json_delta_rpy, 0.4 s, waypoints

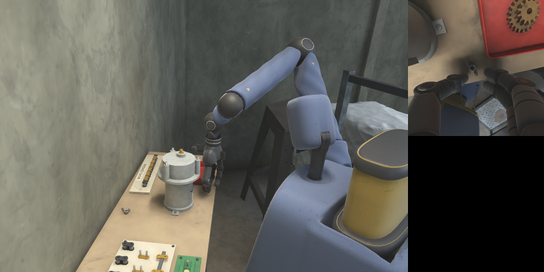R 465 0 30, 0 0 -100, 40 -92 0, 29, tips 0 -27 176, 15 25 178, -15 25 178. Base. Camera -308 811 695, 66 -65 -38, -69 -72 4

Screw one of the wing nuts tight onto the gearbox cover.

{"arm": {"position": {"x": -0.4, "y": -0.3, "z": -3.8}, "grip": 0.17, "thumb": {"thumb_x": 0.0, "thumb_y": 2.9, "thumb_z": 0.0}, "index": {"index_x": 0.0, "index_y": -3.9, "index_z": 0.0}, "middle": {"middle_x": 0.0, "middle_y": -3.9, "middle_z": 0.0}}}
